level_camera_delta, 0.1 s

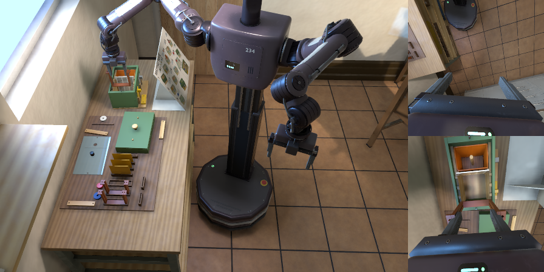R -453 1168 1382, 0 100 0, 100 0 4, 66. L 257 861 613, 0 100 0, 93 0 -37, 110. Base. Camera 2266, 0 77 63, 100 1 0

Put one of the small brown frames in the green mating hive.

R500512500500500500504 L500500500 B500500500
